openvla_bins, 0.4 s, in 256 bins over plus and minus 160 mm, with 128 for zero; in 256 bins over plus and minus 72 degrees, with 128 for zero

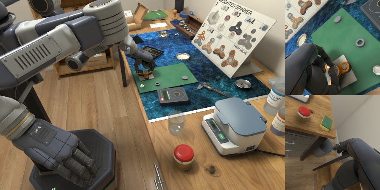R -164 157 457, 5 76 65, 96 14 -23, 96, tips 15 -12 123, 21 106 124, 4 106 125, -13 107 122, -28 104 102. L 15 -114 1005, 4 76 65, -97 18 -15, 12, tips 18 -27 107, 17 -65 108, 6 -43 68, -10 -40 60, -21 -40 54. Base. Camera 594, -5 -76 -65

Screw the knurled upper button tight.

128 128 128 128 128 128 255 128 128 128 128 128 128 128 128 128 128 128 128 128 128 128 129 128 128 131 189 180 0 128 128 128 128 128 128 128 128 125 128 127 127 128 127 126 128 128 128
